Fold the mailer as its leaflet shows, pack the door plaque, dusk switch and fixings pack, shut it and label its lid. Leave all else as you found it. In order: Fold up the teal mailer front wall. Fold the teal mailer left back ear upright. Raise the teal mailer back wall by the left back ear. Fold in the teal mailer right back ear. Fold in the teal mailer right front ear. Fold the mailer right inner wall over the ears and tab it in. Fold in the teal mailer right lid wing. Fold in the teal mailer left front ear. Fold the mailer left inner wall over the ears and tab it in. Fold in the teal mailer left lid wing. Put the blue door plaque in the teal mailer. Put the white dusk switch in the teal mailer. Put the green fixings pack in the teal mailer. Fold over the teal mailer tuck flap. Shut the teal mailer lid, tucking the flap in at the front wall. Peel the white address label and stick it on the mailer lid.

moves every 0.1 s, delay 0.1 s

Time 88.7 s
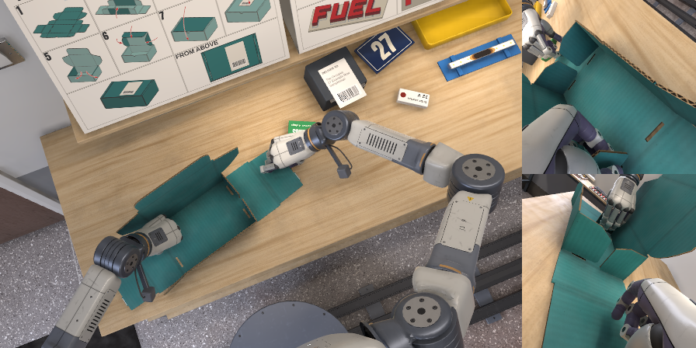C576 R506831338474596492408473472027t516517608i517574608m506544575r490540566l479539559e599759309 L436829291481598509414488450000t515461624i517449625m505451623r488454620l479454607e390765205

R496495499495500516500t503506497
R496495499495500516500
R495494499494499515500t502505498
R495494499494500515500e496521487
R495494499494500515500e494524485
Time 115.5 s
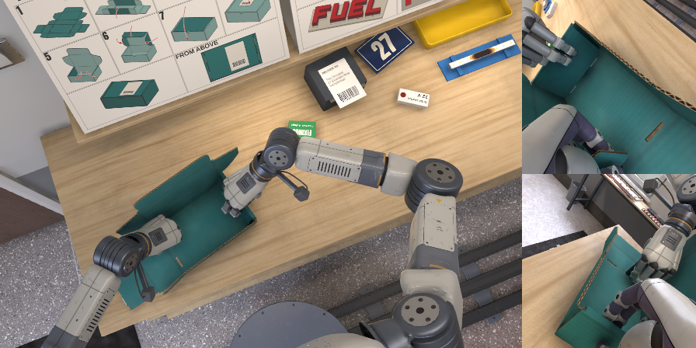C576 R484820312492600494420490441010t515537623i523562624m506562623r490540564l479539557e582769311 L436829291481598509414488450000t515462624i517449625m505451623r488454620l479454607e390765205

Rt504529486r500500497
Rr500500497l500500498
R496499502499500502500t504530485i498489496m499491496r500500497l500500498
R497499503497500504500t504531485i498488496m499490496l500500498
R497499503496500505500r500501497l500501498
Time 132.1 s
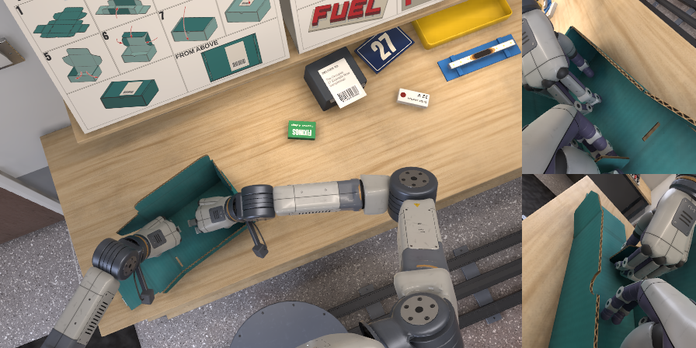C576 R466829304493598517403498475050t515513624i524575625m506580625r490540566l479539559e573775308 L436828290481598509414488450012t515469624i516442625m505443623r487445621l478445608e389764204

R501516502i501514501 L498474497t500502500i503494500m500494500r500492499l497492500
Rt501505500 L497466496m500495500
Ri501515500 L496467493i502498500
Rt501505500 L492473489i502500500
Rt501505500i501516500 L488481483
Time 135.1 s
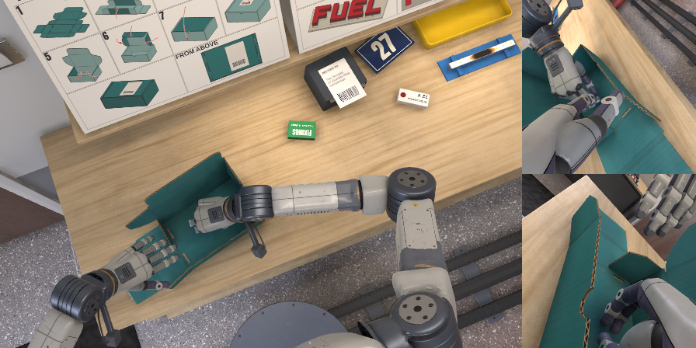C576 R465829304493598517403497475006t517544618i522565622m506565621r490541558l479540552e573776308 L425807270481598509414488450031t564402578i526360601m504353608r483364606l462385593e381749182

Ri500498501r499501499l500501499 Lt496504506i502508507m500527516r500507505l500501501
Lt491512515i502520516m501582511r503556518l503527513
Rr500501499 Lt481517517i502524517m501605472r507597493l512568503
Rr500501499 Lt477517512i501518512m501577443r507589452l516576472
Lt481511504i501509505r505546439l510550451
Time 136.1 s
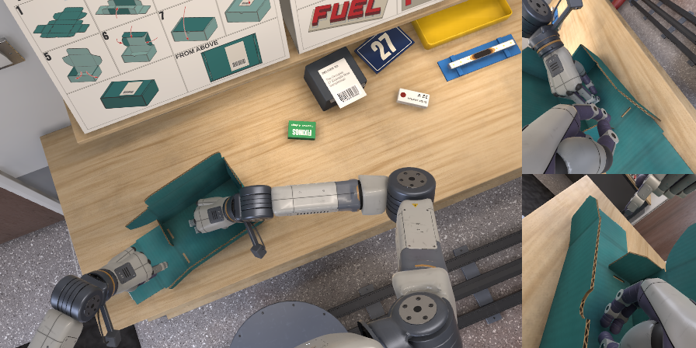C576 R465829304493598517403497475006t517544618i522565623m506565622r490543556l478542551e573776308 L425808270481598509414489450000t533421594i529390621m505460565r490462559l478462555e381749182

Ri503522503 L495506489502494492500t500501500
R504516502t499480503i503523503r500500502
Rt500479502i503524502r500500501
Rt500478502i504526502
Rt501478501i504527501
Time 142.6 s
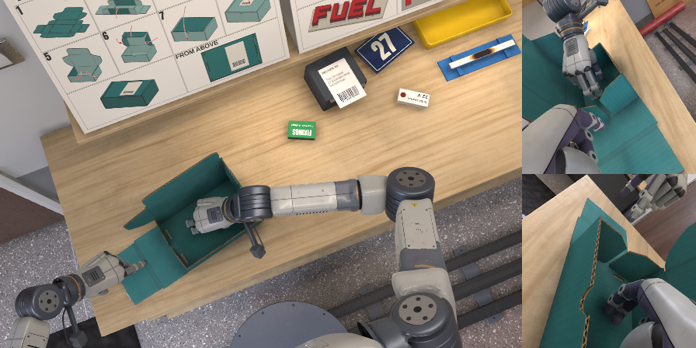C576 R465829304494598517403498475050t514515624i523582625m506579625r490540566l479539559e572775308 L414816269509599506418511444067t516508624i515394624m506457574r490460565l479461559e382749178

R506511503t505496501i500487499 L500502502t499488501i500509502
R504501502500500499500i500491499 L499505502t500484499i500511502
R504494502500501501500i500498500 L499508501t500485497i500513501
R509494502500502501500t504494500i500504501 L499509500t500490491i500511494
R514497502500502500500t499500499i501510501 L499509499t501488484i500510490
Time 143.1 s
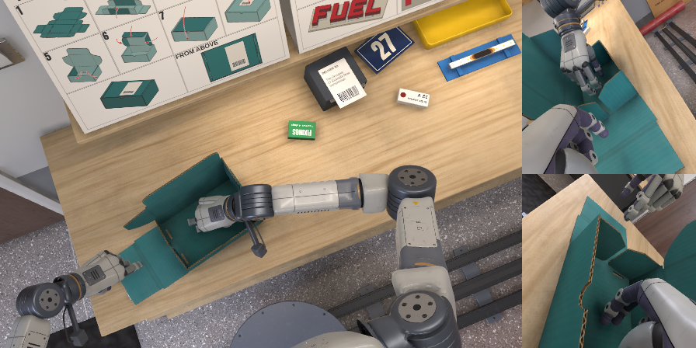C576 R466827304495598518403499476046t518512625i523568624m506579625r490540566l479539559e573775308 L414818269509599506418510444047t515495622i515408626m506456574r490460566l479461559e382749178

R517501502500502499500t497502499i501510501 L499509499t501490486i501512483
R514502503 L499510500i501510487
R507502503499501499500t498502500 L498510501t499497497i500503493
L498510500t500497499i500503498
L499509500t500495499i500502499
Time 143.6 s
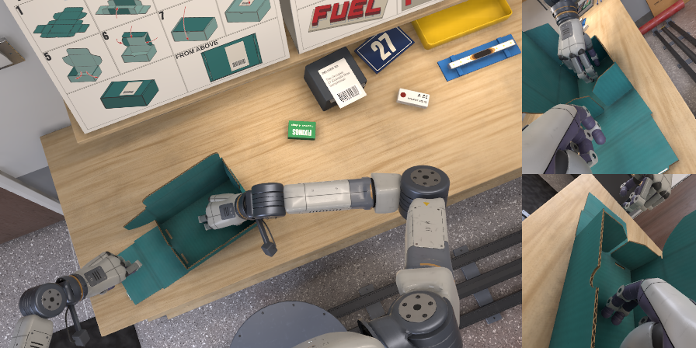C576 R473828306496598517402500479050t516514624i524579625m506579625r490540566l479539559e579774308 L413823269509599506418510444028t516483607i516423608m506456574r490460566l479461559e383751179

R500500499 L499509499t500499500i500501500
L500509500t500497500i500504499
L500509500t500501500i500501500
L500509500
L500508500
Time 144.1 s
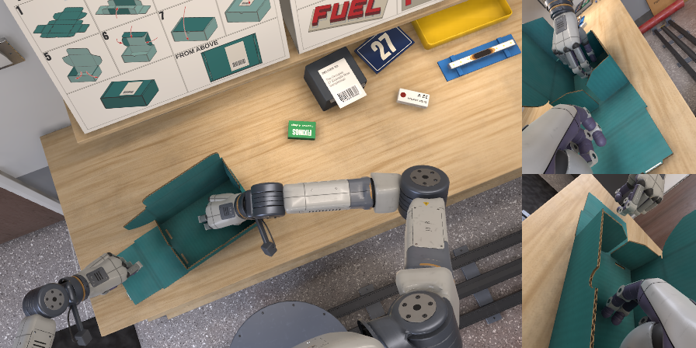C576 R473827305497598517402500479049t516514624i524579625m506579625r490540566l479539559e579774308 L413827269509599506418510444023t516480606i516426607m506456574r490460566l479461559e383753179

hold
L500502500
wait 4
L501500499
R501499499 L502499499
R502499498 L502498498
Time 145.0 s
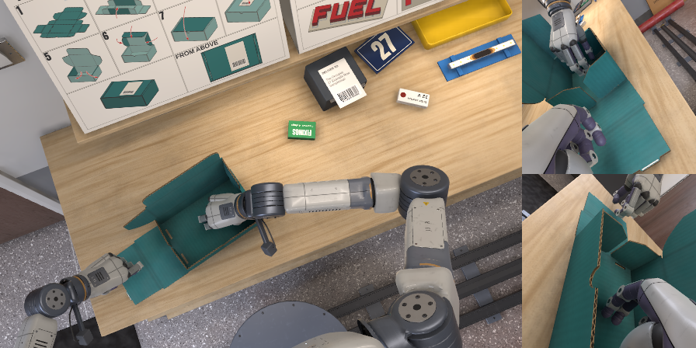C576 R472828305497599517402500479049t516514624i524579625m506579625r490540566l479539559e579774308 L413829269509599506418510444025t516481606i516426608m506456574r490460566l479461559e384754180

hold
hold
hold
hold
R500502500
R500505500
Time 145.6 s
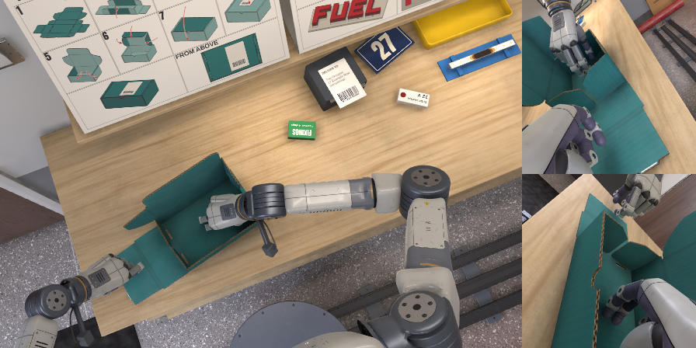C576 R473827305497598517402500479049t516514624i524579625m506579625r490540566l479539559e579774308 L414828268509599506418510443025t516481606i516426608m506456574r490460566l479461559e384754179

R500507499 L501500500
R500508500
R500509500
R501512500i500502501
Ri501503501 L499501501
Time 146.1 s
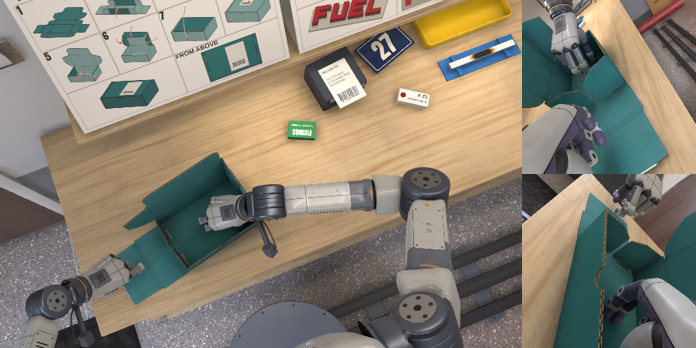C576 R472829305495598517402499479049t515514624i523577624m506579625r490540566l479539559e579774307 L414828268509599506418510444025t516481606i516426608m506456574r490460566l479461559e384754179

R502512501t500501500i501505501
hold
Rt500502500i502506502
Ri502507502
R502513502 L499503502
R502515501t501502500i502509501 L499509502
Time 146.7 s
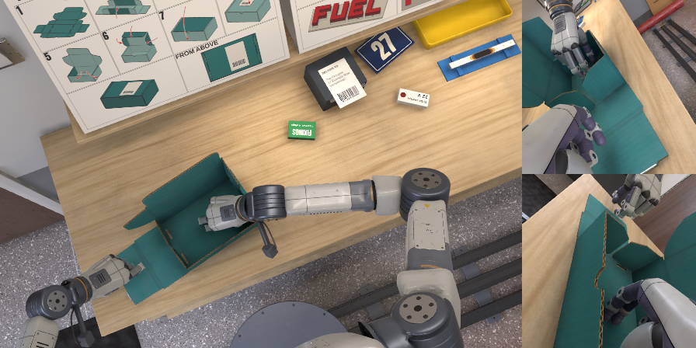C576 R472829305494598517402498479049t515513624i523576625m506579625r490540566l479539559e579774307 L414828268509599506418510444025t516481606i516426608m506456574r490460566l479461559e384754179

R502516501 L498515502e501504505
Rt501503500i502510501 L498515502
Ri503511501 L498510503
L499506502
Ri503512501 L500503502
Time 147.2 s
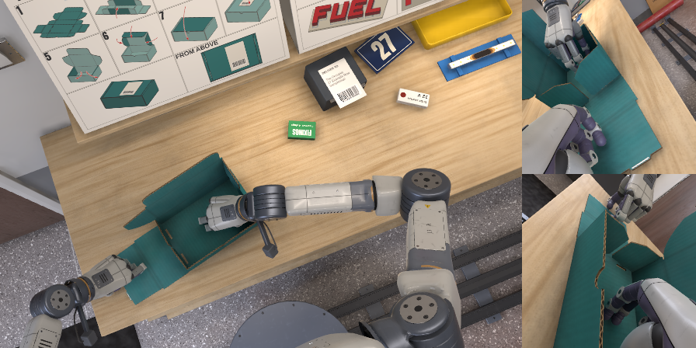C576 R472829305494598517402498479049t515513624i523576625m506579625r490540566l479539559e579775307 L414834268509599506418510444025t516481606i516426608m506456574r490460566l479461559e384756181

R502516501i503513501 L501501503
L502501504
Ri503514501 L503501505
Rt501503501i503514501 L503501505
Ri503515501 L504501505
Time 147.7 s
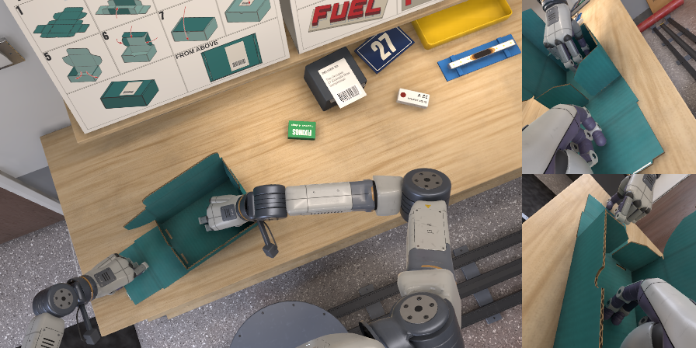C576 R472829305494598517402498479048t515514624i523576625m506579625r490540566l479539559e580774307 L415834269508599506418510443025t516481607i516426608m506456574r490460566l479461559e384756182

L504501505
Ri503516500 L504502505t500498499
L503501504501500497500
Ri503517500 L502498504504500492500t500497499
Rt501502500 L502496503507501488500t501496498
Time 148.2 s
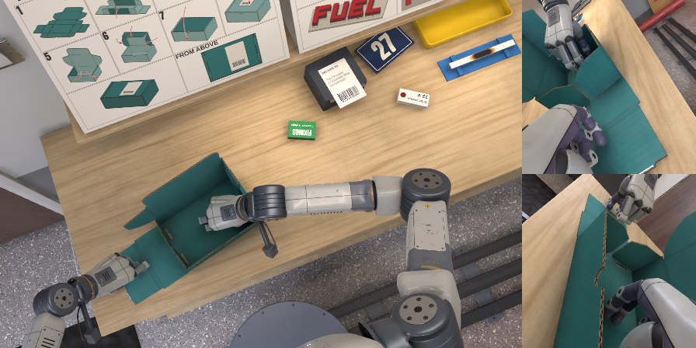C576 R473829305495598517402499479048t515515625i523577625m506579625r490540566l479539559e579774307 L416833269510599507419512443027t517483607i516426608m506456574r490460566l479461559e384757182

Ri503518500 L501494503509501487500t501495498
Rt500502499 L501494502510500486500
L501494502509500486500t500494497
Ri504519500 L501494502509500486500
L501494503509500486500t500494497
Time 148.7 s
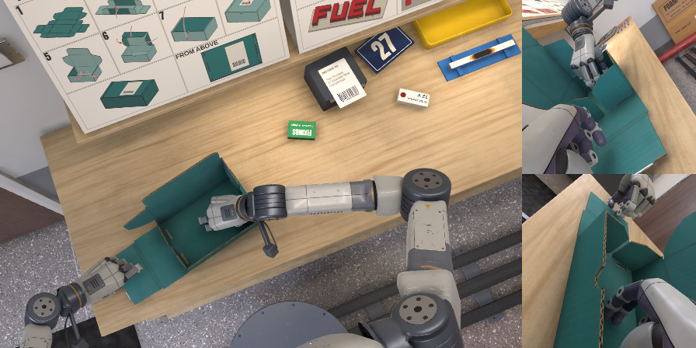C576 R473829305494598517402498479048t515514624i523577625m506579625r490540566l479539559e580774307 L415830269530593521424537447026t517482607i516426608m506456574r490460566l479461559e387760177

Ri504520500 L501495503510500486500
L501494503510501486500
L501494503509501486500
Rt500501500i504520499 L500494503509500486500e512519501
Ri504521499 L500493502509500486500t499500500e514521500
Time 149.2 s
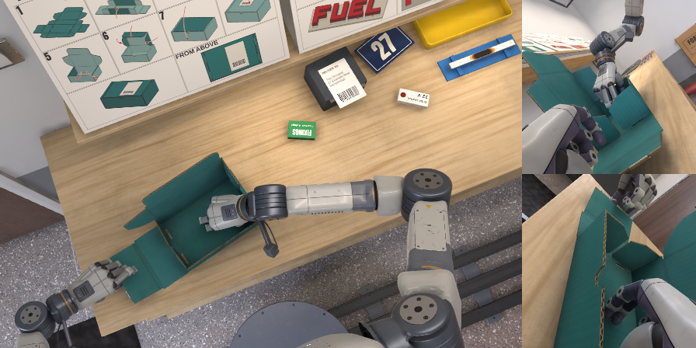C576 R473829305494598517402498479048t515515624i524578625m506579625r490540566l479539559e580774307 L416825270550579535434561456022t517478605i516426608m506456574r490460566l479461559e390766176

L501491502508500487500e515522500
Rt500501501 L501492503506500489500t499501501e513518501
Ri503514500 L501495503504500493500t500501501
Rt501501501i502513500 Lt500502501
Ri501504500 Lt501502501
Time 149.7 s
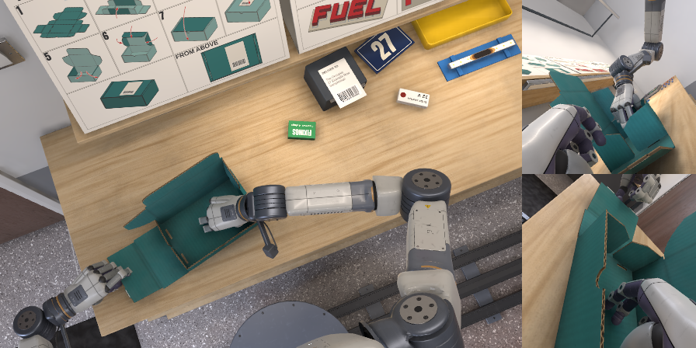C576 R473829304495598517402498479056t514514624i526592625m506579625r490540566l479539559e580774307 L416821270562566543446575463023t516479605i516426608m506456574r490460566l479461559e396774175

Ri501501500 L500502503t501502501
Ri500499500 Lt502501501
Ri500497501 L501500503t501501501
Ri500495501 L502494504502500497500e505506499
Rt503503500i500493501 L504487504503500494500t501500501e509510497
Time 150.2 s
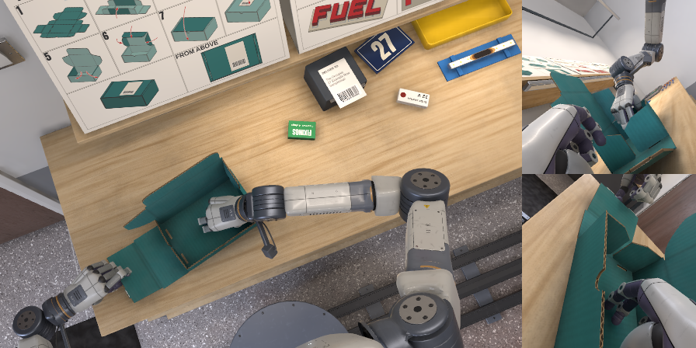C576 R472829304495598517402498479057t514513625i525590626m506579625r490540566l479539559e579775307 L416820270562565543446576463025t517481606i516426608m506456574r490460566l479461559e396774175

Rt503504500i499491500 L506483505503500495500e509510496
Ri499489500 L508482507e507507495
Rt504506500i499488500 L508482508e507506496
Ri499486500 L509483509e506506497
R505517503t505508500i499485500 L510484510499500500500e503503498
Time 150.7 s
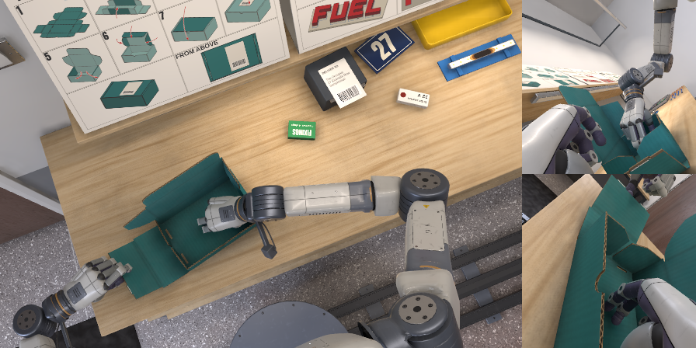C576 R472829304494598517402498479057t513511625i525588626m506579625r490540566l479539559e579775307 L419811272565561545450580466025t518481607i516426608m506456574r490460566l479461559e400778174

Ri499483499 L513485511498500502500e498498498
Rt505509500i499481499 L518484515495500506500t501499499
Rt505510500i498480499 L524485519492500511500
Rt506511499i498480498 L526488521490500514500
Ri498480498 L526491520490500515500
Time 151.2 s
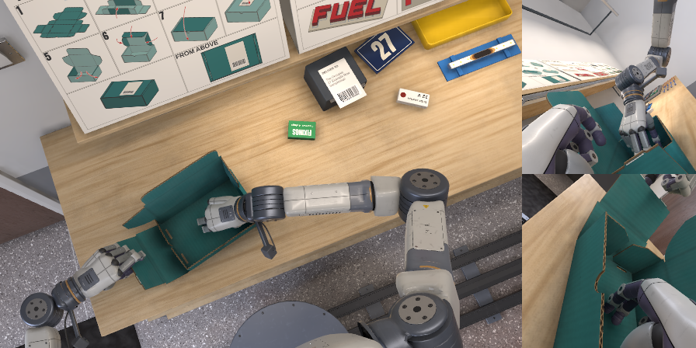C576 R472829304494598517402498479056t514510625i524585625m506579625r490540566l479539559e579775307 L428803278558571540442571460025t519481606i516426608m506456574r490460566l479461559e398776174

Rt506512499i499480498 L526493521490499516500
Rt506512499 L522495519491499514500
Rt506512499i500488499 L505503507e492489508
Rt506512499i500489499 L487511493499500501500t499500500
R505517502i500490499 L476515485501500497500
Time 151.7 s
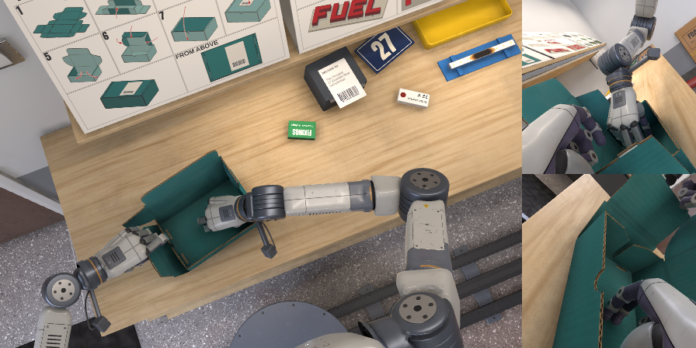C576 R472829304494598517402498479048t515514624i523576625m506579625r490540566l479539559e579775307 L436802284542586529429551451025t519481606i516426608m506456574r490460566l479461559e392770181

Rt505511500i500491499 L473515483503500495500
Rt505510500 L473513484504500494500
Ri500493500 L473510484503500495500
L472505484503500496500t499500500
Rt504508500i500494500 L473500483502500496500t498500500
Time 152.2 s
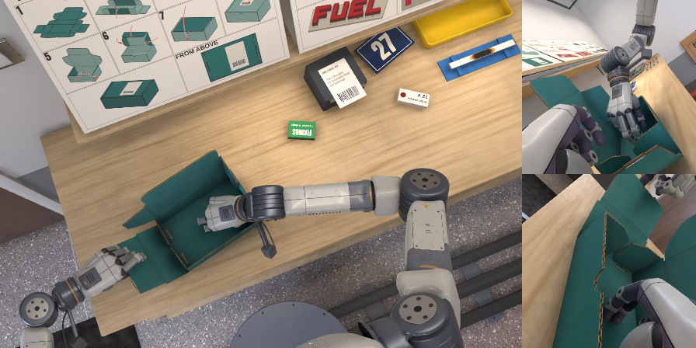C576 R472829304495598517402498479046t516516624i523575625m506579625r490540566l479539559e579775307 L423807275548581534434559454025t518481606i516426608m506456574r490460566l479461559e393770173

Ri500495500 L477497481502499497500
L482496479501497498500e496485479
Rt504507500i501496500 L485496478501497498500
Ri501497500 L486495480501497498500
Rt504506500i501498500 L491498489
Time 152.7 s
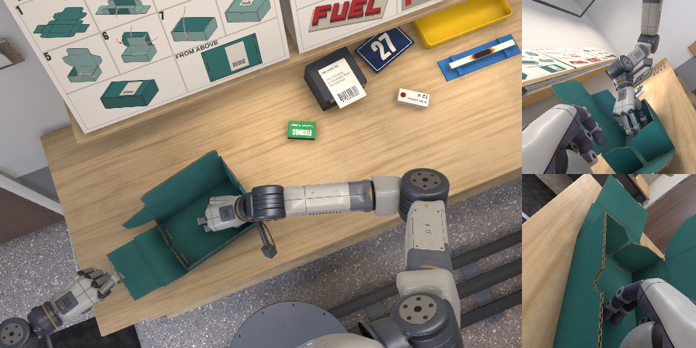C576 R472829304495598517402498479046t516516625i523576625m506579625r490540566l479539559e579775307 L414805263551577539438564454025t516481606i516426608m506456574r490460566l479461559e393765163

hold
Rt503505500i501499501 L499501502
Rt503504500i501499501
Ri501500501
Rt503503500i501501501
L498502502
Ri501502501 L497503504
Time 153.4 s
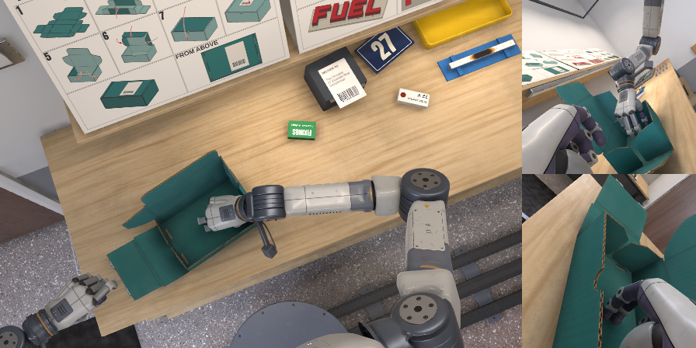C576 R472828304494598517402498479045t516517625i524576625m506579625r490540566l479539559e579775307 L412804261551577539439564454025t516481606i516426608m506456574r490460566l479461559e393763160

Rt502502499i501503500
Ri501504500
Rt502501500
Ri501504501
Rt502500501i501505501
Lt500500501i500499501
Rt502499501i501506502 Lt501503506i500494508m500500508
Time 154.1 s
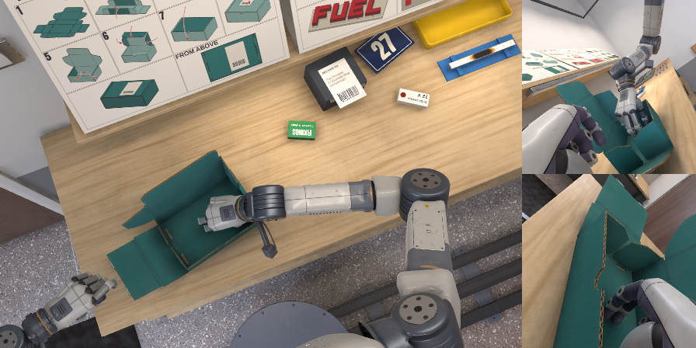C576 R472829304495598517402498479046t516517624i523577625m506579625r490540566l479539559e579775307 L412805262551577539439564454025t516481606i516426608m506456574r490460566l479461559e393763161

Rt502498501 Lt502512515i501483516m499493528
Lt501523516i505475515m499467546
Rt502498500i502508501 Lt498526510i505477507m500443541
Rt502497500 Lt500519503i503487501m501444522
Ri502509500 Lt499509500i503497500m501469504
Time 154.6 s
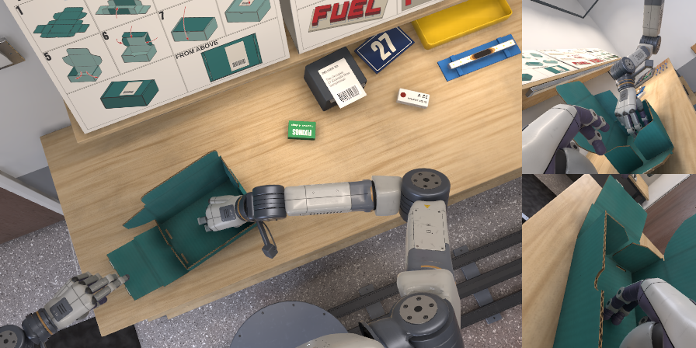C576 R472829304494598517402498479046t515517624i523576626m506579625r490540566l479539559e579775307 L412805262551577539439564454084t517506624i521397624m506416624r490460566l479461559e393763161

Rt501496501i502510501 Lt499504499i503498500m501487499
Rt501496501i502510501 Lm500496500
Rt501495501i502510501 Lt499499500i501500500m500502500
Ri502511501 L497503501t499483501i500515501m500513500
Rt501494500 L495505499500500499500m500513500
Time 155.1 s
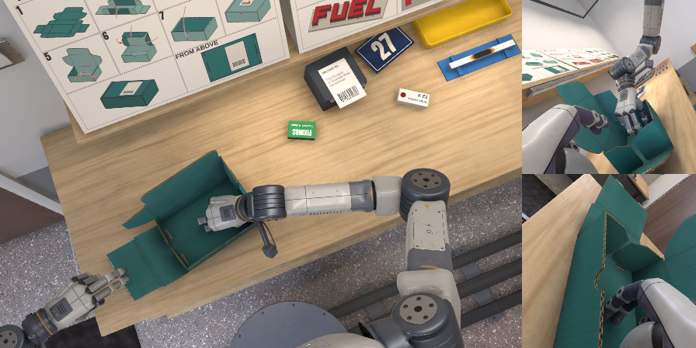C576 R472829304494598517402498479045t516517624i523577625m506579625r490540566l479539559e579775307 L412805262551577539439564454096t516511623i524395625m506396625r490460566l479461559e393763161

Rt501493500i503512500 L493506497500501498500t500485500i500513500m500513500
L493507496t500488500i500511500m500513500
Rt501492501i503513501 L493507496500501499500t500485500i500513500m500512500
Ri503513501 L493507496500502499500t500485500i500512500m500512500
Rt500491501i503514501 L492507497t500488500i500512500m500512500
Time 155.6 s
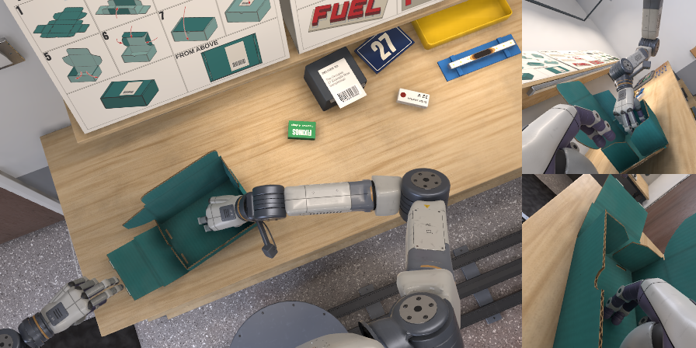C576 R472829305494598517402498479046t516517624i524577625m506579625r490540566l479539559e579775307 L409807259553575539440566455052t515485624i523419625m506418625r490460566l479461559e393764161

L492507497500502499500t500492500i500511500m500512500
Rt500490501i503515501 L493507496t500498500i500502500m500501500
Rt500489501 L493507496500501499500t501485496i499508498m500507498r500500498l500499498
Ri503516501 L494508498500501499500t500497499i500503499m500502499r500500501l500499500
Rt500488500i503517500 L497509500501501498500t501486496i499510498m500510498r500500498l500500499
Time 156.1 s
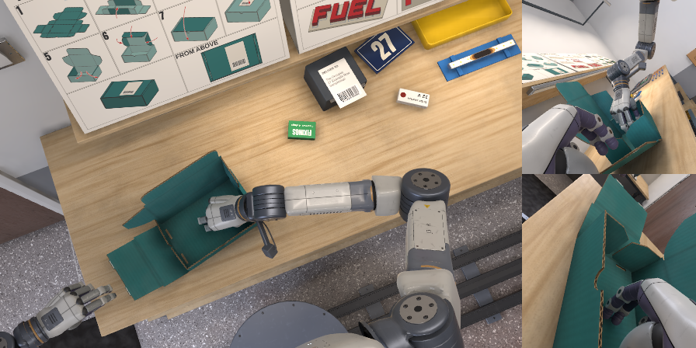C576 R472828305494598517402498479046t516517625i524577625m506579625r490540566l479539559e579775307 L406810256555574538439567457024t516470623i523431624m506430624r490460565l479461558e394765162

L500511502t499507502i501497501m500498501r500500501l500501501
Ri503518500 L501511503501500498500t500494499i500502500m500503500r500500499l501500499
Rt500491500i502518500 L500511504501500498500t499509503i501496502m500497502r500500502l501500501
L500511504501500497500r500500501
Rt500493500 L500512504501500498500l500500501e502506506
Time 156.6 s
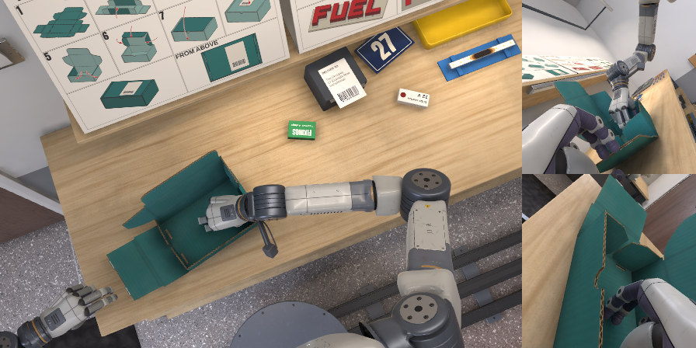C576 R472829305494598517402498479051t515512624i524578625m506579625r490540566l479539559e579775307 L407814256557572539441570459022t515470624i523433625m506433625r490460565l479461559e396769164

Ri503518499 L501511504501500498500t500503500
Rt501494500i503519499 L501511503501500498500
L501511503501500497500
Rt501495501 L501511504501500498500
Rt502496501i502510500 L503510505501500498500
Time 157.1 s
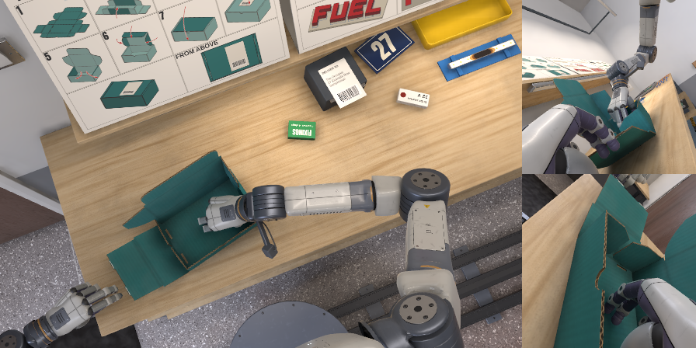C576 R472829304494598517402498479056t514511624i524585625m506579625r490540566l479539559e579775307 L408819257560568541444573461028t515475624i524432626m506432625r490460566l479461559e397773166

Rt502497501i502509500 L504509505
Ri502503501 L504509506501500499500
Rt503498500i501501501 L508506509
Rt503499500i501499501 L516501514
Rt503500500i501497500 L521493517
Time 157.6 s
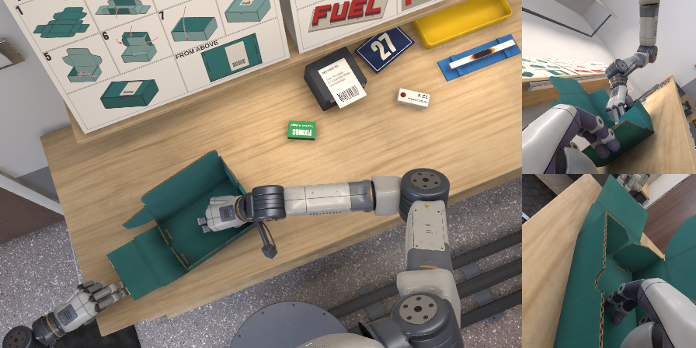C576 R472829304494598517402498479058t514511625i525589626m506579625r490540566l479539559e579775307 L411822260561567542445575462027t515475624i524432626m506433625r490460566l479461559e400776169

Rt503501500i501496500 L523488518
Rt504504500i501496500 L525486519m500494502e498497498
Rt504506501i501495501 L521482518m500497501e496495499
Rt504506501i500492501 L521484516e498498501
Rt504507501i500490501 L522487517e500502503
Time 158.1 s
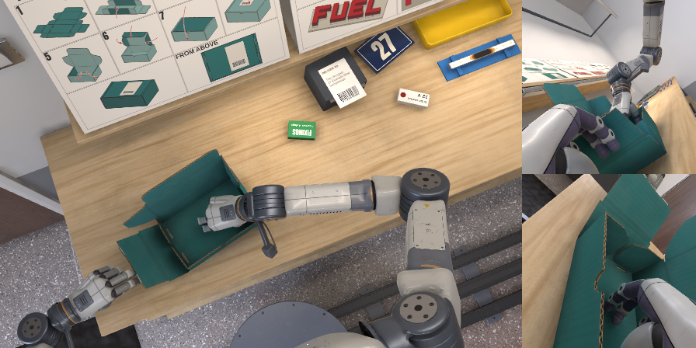C576 R472829304494598517402498479059t514509624i524587626m506579625r490540566l479539559e579775307 L422815267561567542445574462028t515475624i524432626m506431626r490460566l479461559e399776168

Rt504508500i500489500 L523490518e501504506
Rt505510500i500489500 L524493520e503505508
Rt505511499i500487499 L525495520
Rt505512499i500486499 L525496520
Rt505513499i500485499 L521498517m500500499
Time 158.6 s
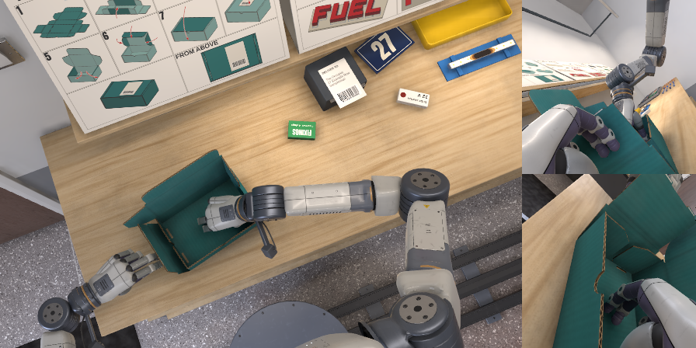C576 R472829304494598517402498479059t514508624i524586626m506579625r490540566l479539559e579775307 L434810276561567542445574462028t515475624i524432626m506431626r490460566l479461559e400778171

Rt505514499i499483499 L516500514
Rt505515499i499482499 L513502511
Ri499481498 L512503510
Rt505514499i499480498 L511506510m500501500
Ri499480498 L511510510i500498500
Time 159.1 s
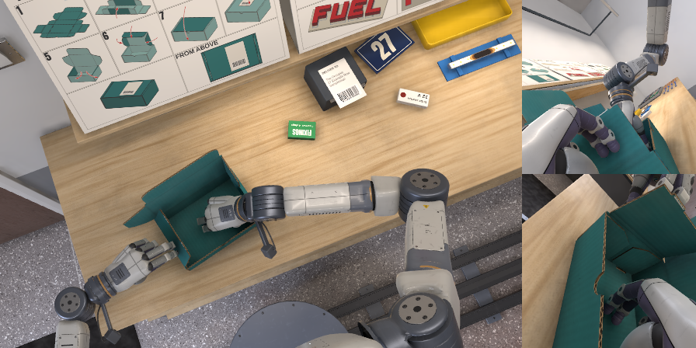C576 R471829304494598517402498479052t515513624i524582625m506579625r490540566l479539559e579775307 L442810281561567542445575462027t515475624i523434625m506431625r490460566l479461559e403781175

Rt505512500 L509513508
L505516506i500497500e503505505
Ri500489499 L502517504
Rt505509500i500493499 L500518503498500501500i501498500
Rt505507500i500497500 L500514503496500505500
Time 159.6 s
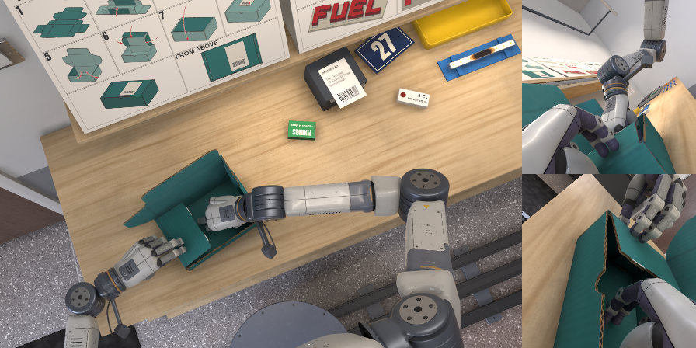C576 R472829304495598517402499479041t515518624i523570624m506579625r490540566l479539559e579775307 L445815283562566543446575462029t515475624i523431625m506430625r490460566l479461559e405784178

Ri500499501 L500509504492500510500t501497500i500502500
Rt505506500i500501501 L500505505489500515500t501493499i499504499m500503499r500500498l500500498
Rt505505500i500503501 L500504505488500517500r500500497
Ri501505501 L501505504488500517500l500500497
Rt505504500i501507501 L501506504488499517500t500497499m500503500r500500497
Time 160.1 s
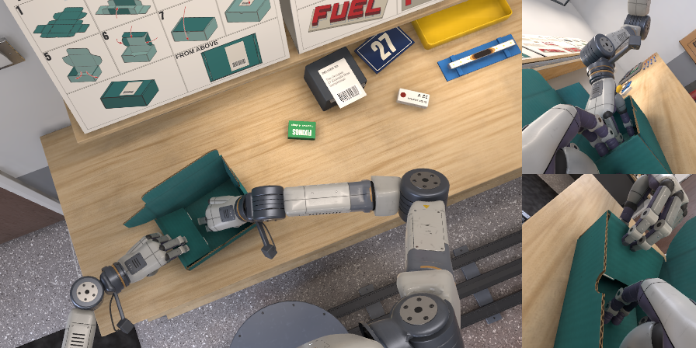C576 R472829304495598517402499479041t515518624i523570624m506579625r490540566l479539559e579775307 L446818284547583532432556453025t515471624i524431625m506431624r490460564l479461558e399779181

Rt505503500i501508502 L500506504488499517500i500503500l501499498
Rt505502500i501510502 L500506503488500517500r500499497l501499498e484479519
Rt505500500i501511502 L500506503488500517500e487482522
Ri501513502 L500505503487500517500l500499498
Rt505499500i501514501 L500505503487500518500m500501500r500499498
